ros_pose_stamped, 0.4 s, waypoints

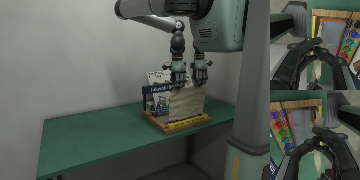R 302 -101 246, -3 0 -100, -100 0 3, 0, tips 0 2 141, 23 3 144, 0 15 148, -23 4 144. L 284 72 254, -3 0 -100, 100 -1 -3, 0, tips 0 7 145, 23 5 144, 0 -10 149, -23 1 144. Base. Camera -445 653 490, 88 -40 -26, -42 -91 -3
right_pose: {position: {x: 0.3024, y: -0.1006, z: 0.2457}, orientation: {x: 0.708, y: -0.706, z: -0.012, w: 0.010}}
right_gripper: {position: 0.0000}
right_thumb: {thumb_x: 0.0000, thumb_y: 0.0016, thumb_z: 0.1408}
right_index: {index_x: 0.0230, index_y: 0.0026, index_z: 0.1436}
right_middle: {middle_x: 0.0000, middle_y: 0.0148, middle_z: 0.1478}
right_ring: {ring_x: -0.0230, ring_y: 0.0035, ring_z: 0.1436}
left_pose: {position: {x: 0.2837, y: 0.0718, z: 0.2542}, orientation: {x: -0.710, y: -0.704, z: 0.009, w: 0.011}}
left_gripper: {position: 0.0000}
left_thumb: {thumb_x: 0.0000, thumb_y: 0.0068, thumb_z: 0.1446}
left_index: {index_x: 0.0230, index_y: 0.0049, index_z: 0.1436}
left_middle: {middle_x: 0.0000, middle_y: -0.0098, middle_z: 0.1487}
left_ring: {ring_x: -0.0230, ring_y: 0.0014, ring_z: 0.1441}
base: {forward: 0.0000, left: 0.0000, turn_left: 0.000}

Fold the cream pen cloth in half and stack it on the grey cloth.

right_pose: {position: {x: 0.3068, y: -0.0995, z: 0.2325}, orientation: {x: 0.708, y: -0.706, z: -0.021, w: 0.019}}
right_thumb: {thumb_x: 0.0000, thumb_y: 0.0073, thumb_z: 0.1378}
right_index: {index_x: 0.0230, index_y: 0.0035, index_z: 0.1437}
right_middle: {middle_x: 0.0000, middle_y: 0.0030, middle_z: 0.1433}
right_ring: {ring_x: -0.0230, ring_y: 0.0030, ring_z: 0.1434}
left_pose: {position: {x: 0.2774, y: 0.0715, z: 0.2361}, orientation: {x: -0.710, y: -0.704, z: 0.018, w: 0.019}}
left_thumb: {thumb_x: 0.0000, thumb_y: -0.0077, thumb_z: 0.1367}
left_index: {index_x: 0.0230, index_y: 0.0058, index_z: 0.1426}
left_middle: {middle_x: 0.0000, middle_y: 0.0058, middle_z: 0.1423}
left_ring: {ring_x: -0.0230, ring_y: 0.0038, ring_z: 0.1429}
